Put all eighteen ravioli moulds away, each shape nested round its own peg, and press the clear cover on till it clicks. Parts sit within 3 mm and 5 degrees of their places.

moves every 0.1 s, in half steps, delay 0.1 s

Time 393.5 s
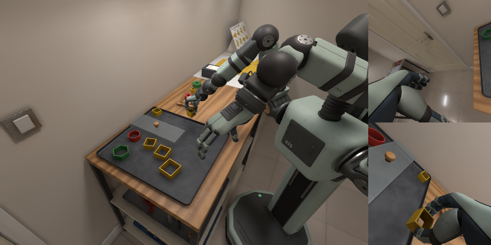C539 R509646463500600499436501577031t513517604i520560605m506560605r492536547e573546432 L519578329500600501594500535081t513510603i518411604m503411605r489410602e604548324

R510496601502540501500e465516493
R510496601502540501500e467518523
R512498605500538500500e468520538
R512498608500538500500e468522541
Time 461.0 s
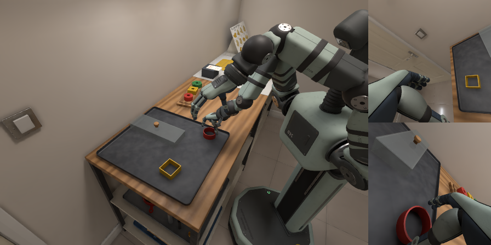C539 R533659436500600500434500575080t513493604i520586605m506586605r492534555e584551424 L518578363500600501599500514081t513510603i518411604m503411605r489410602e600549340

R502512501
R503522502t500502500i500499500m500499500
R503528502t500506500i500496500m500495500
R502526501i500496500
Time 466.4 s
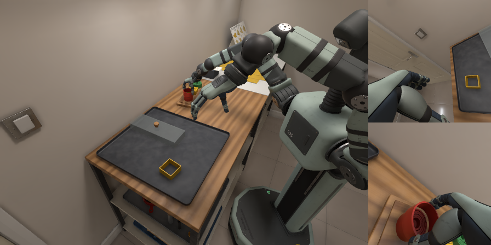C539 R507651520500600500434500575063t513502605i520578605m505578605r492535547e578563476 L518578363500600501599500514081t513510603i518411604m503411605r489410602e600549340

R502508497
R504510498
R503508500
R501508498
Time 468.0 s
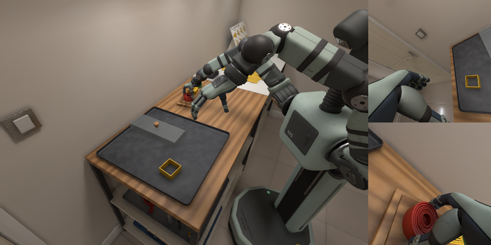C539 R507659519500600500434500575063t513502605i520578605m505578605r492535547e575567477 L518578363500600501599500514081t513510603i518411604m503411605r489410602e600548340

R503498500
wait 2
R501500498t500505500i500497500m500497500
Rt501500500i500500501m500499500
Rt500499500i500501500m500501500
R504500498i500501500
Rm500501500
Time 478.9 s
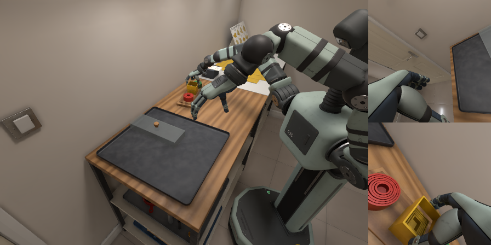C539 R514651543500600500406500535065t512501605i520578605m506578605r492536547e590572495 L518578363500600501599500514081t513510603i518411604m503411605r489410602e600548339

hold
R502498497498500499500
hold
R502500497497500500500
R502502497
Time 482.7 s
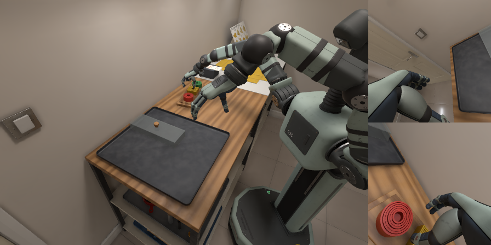C539 R506645526501600499404501529049t513508604i520571606m505570605r492534556e587566488 L518578363500600501599500514081t513510603i518411604m503411605r489410602e600549339

R454498403500488500500t500503500i500499500m500499500
R451498404500488500500t500507500i500496500m500497500r500500498
R449498402500490500500t500499500i500500499m501500500r500499500
R452498402500490500500t500504500i500497500m500497500
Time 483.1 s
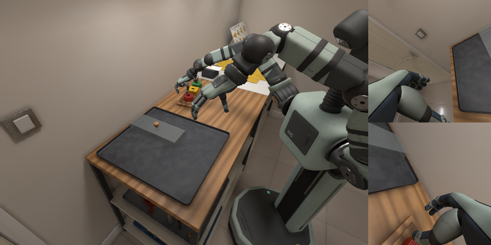C539 R494646503501600499402501520040t513514604i520566606m505567605r492534555e578564478 L518578363500600501599500514081t513510603i518411604m503411605r489410602e600548340

R452496402500488500500t500498500i500501500m501500500r500500501
R451496404500488503500i500500501m500500501
R451498404500490503500i500501500m500501500
R454498403500490500500
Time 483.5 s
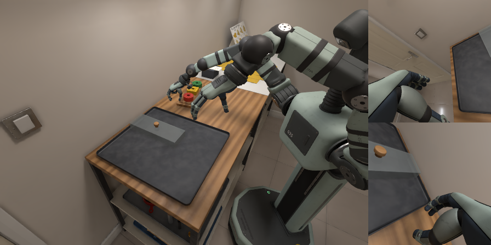C539 R483645483500600500401500513041t513513604i520566606m506566606r492534556e571565468 L518578363500600501599500514081t513510603i518411604m503411605r489410602e601548340

R452498402500490500500
R451498404500490500500
R451498404499490502500
R452500405500488503500
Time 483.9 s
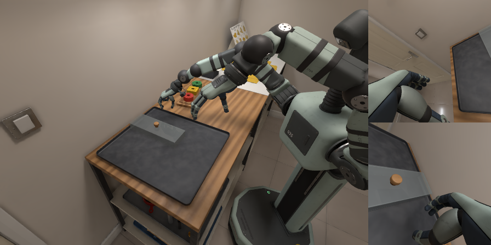C539 R472646463501600500400501505041t513513604i520567605m505566605r492534556e563569457 L518578363500600501599500514081t513510603i518411604m503411605r489410602e601548340

R458504411502490501500
R463506423500492500500
R473512444500494500500
R484516462
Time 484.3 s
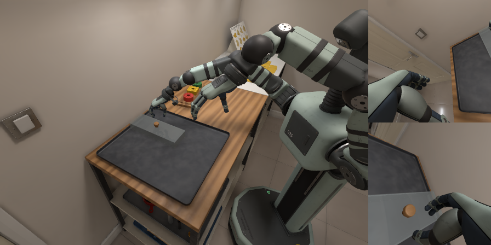C539 R464647448501600500400501499041t513513604i520567605m505566605r492534556e558575450 L518578363500600501599500514081t513510603i518411604m503411605r489410602e601548340

R493512479499498502500
hold
hold
hold
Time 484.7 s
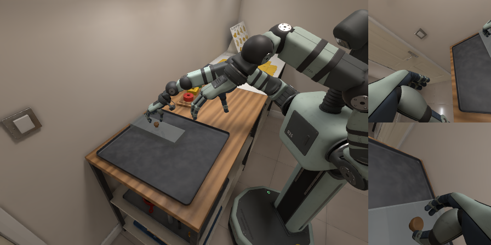C539 R461649443500600500400500497041t513513604i520567605m505566605r492534556e555578447 L518578363500600501599500514081t513510603i518411604m503411605r489410602e601548340

hold
hold
R503498500
R504498501
hold
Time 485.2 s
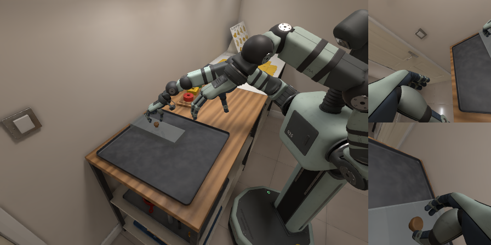C539 R462649443500600499400500497041t513513604i520567605m505566605r492534556e556578448 L518578363500600501599500514081t513510603i518411604m503411605r489410602e601548340

R503498500
hold
hold
R504512498
R504526498t500502500i500498500m500498500
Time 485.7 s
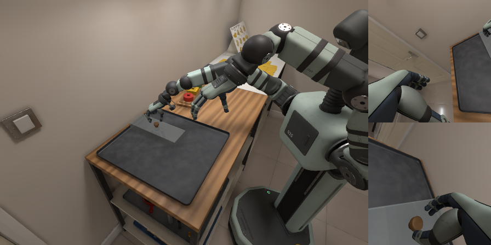C539 R462650443500600500400500497041t513513604i520567605m505566605r492534556e555578448 L518578363500600501599500514081t513510603i518411604m503411605r489410602e601548340

R503532500t500505500i500495500m500495500
R503530500i500495500
R503518500t500505500i500495500m500495500
Rt500504500i500495500m500495500
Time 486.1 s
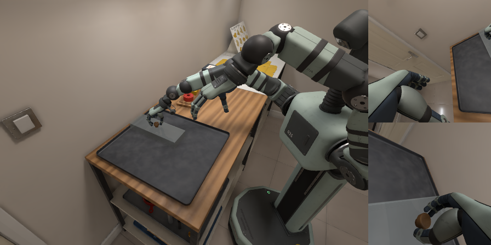C539 R462656443500600500400500498032t513517604i520561605m505561605r492534556e554581448 L518578363500600501599500514081t513510603i518411604m503411605r489410602e601548340

Rt500504500i500495500m500495500
Rt500504500i500495500m500495500
Rt500504500i500495500m500495500
Rt500501500i500499500m500499500
Rt500508498i499496499m500497499r500500499
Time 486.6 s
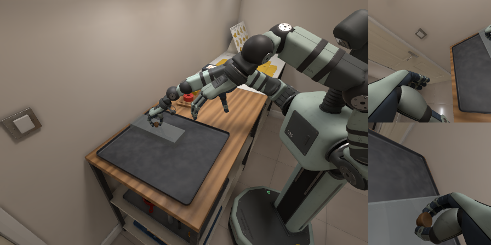C539 R462656443500600499400500498024t513520605i520556606m505556606r492534556e554581448 L518578363500600501599500514081t513510603i518411604m503411605r489410602e601548340

Rt501516495i499493497m500494497r500500497
R504496498t502521494i499490497m500491496
R502480497t502519494
R503460500t502519494i498489497m499490496r500500498
R504438501502506501500r500500498
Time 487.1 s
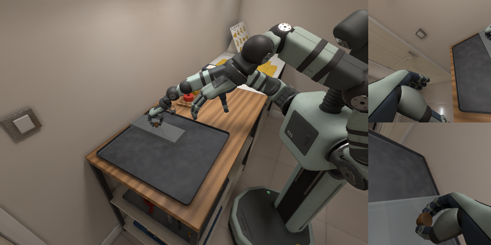C539 R462655443500600499400500497021t513522604i521556605m506556605r492534553e555579448 L518578363500600501599500514081t513510603i518411604m503411605r489410602e601548340

R509428507502514501500r500500498
R519428525500522500500
R529436548500528500500r500500498
R542456573500534500500
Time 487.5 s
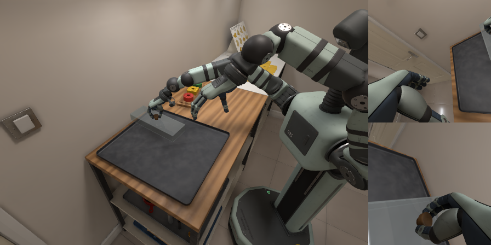C539 R464641447500600500400500509021t513522604i520556605m505555605r492534551e560571448 L518578363500600501599500514081t513510603i518411604m503411605r489410602e601548340

R551474588500536500500
R555488596500536500500t501519494r500501498
R556492597500536500500
R555496596500538500500
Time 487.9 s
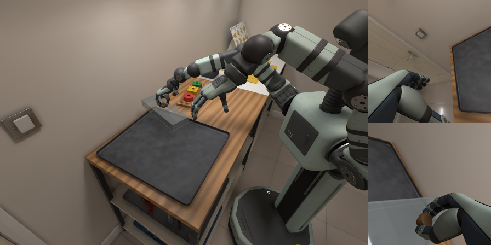C539 R474637465500600500406500534021t513522604i520555605m505555605r492534548e567564454 L518578363500600501599500514081t513510603i518411604m503411605r489410602e601548340

R555496596500538500500
R555496596501538498500r500501499
R555496596503536500500
R556496594502536501500
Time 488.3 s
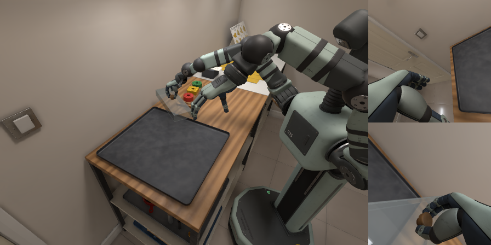C539 R483637483500600500417500556021t513522604i520555605m505555605r492535547e571561459 L518578363500600501599500514081t513510603i518411604m503411605r489410602e601548340

R556494594500536500500
R555496596500538500500
R555496596500538500500
R555496596500536500500
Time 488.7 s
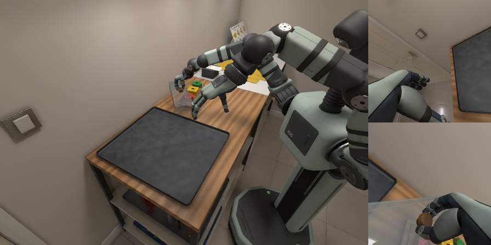C539 R495637506500600500437500578021t512522604i520555605m505555605r492536547e575560466 L518578363500600501599500514081t513510603i518411604m503411605r489410602e601548340

R555496596500536500500
R555496596502536501500
R554498593501536498500
R551500585501534498500
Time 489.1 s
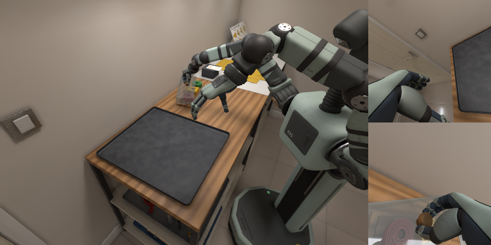C539 R506637527500600500459500591021t512522604i520555605m505555605r492536547e576563473 L518578363500600501599500514081t513510603i518411604m503411605r489410602e601548339

R545504573500530500500
R534512554502522501500
R525516537502514501500
R512508517
